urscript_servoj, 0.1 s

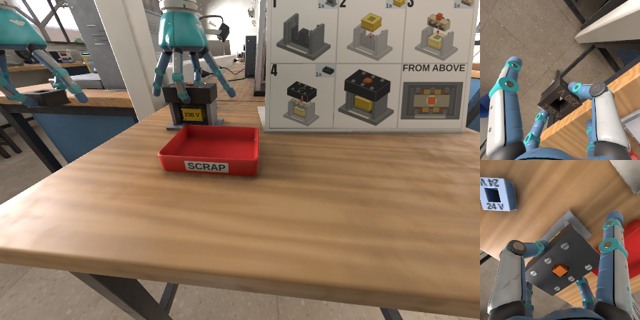R joints 99 17 -79 57 97 -87 -102, 537 5 71, 1 0 -100, -95 31 0, 52, tips 0 -31 122, 85 0 117, 0 34 121, -80 0 120. L joints 97 56 -94 78 -74 78 20, 560 282 73, 0 1 -100, 95 -30 0, 38, tips 0 26 123, 75 0 122, 0 -26 123, -75 0 122. Torso joints 339. Base. Head -12 34. Camera 163 -19 146, 81 -17 -56, -21 -98 0
servoj([1.7264, 0.2893, -1.3799, 0.9903, 1.6898, -1.5128, -1.7882]) # right
rq_move(151) # right
set_thumb([0.000, -0.031, 0.122]) # right
set_index([0.085, 0.000, 0.117]) # right
set_middle([0.000, 0.034, 0.121]) # right
set_ring([-0.080, 0.000, 0.120]) # right
servoj([1.7001, 0.9847, -1.6409, 1.3580, -1.2906, 1.3611, 0.3571]) # left
rq_move(178) # left
set_thumb([0.000, 0.026, 0.123]) # left
set_index([0.075, 0.000, 0.122]) # left
set_middle([0.000, -0.026, 0.123]) # left
set_ring([-0.075, 0.000, 0.122]) # left
set_torso([0.339])
set_base([0.000, 0.000, 0.0000])
set_head([-0.2108, 0.5997])

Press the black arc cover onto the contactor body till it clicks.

servoj([1.7056, 0.2760, -1.3928, 0.9786, 1.6810, -1.4992, -1.7948]) # right
rq_move(180) # right
set_thumb([0.000, 0.001, 0.105]) # right
set_index([0.086, 0.000, 0.117]) # right
set_middle([0.000, -0.011, 0.095]) # right
set_ring([-0.079, 0.000, 0.120]) # right
servoj([1.7003, 0.9802, -1.6400, 1.3473, -1.2882, 1.3648, 0.3510]) # left
rq_move(207) # left
set_thumb([0.000, 0.010, 0.116]) # left
set_index([0.076, 0.000, 0.122]) # left
set_middle([0.000, -0.004, 0.113]) # left
set_ring([-0.076, 0.000, 0.122]) # left
set_torso([0.338])
set_base([0.000, 0.000, 0.0001])
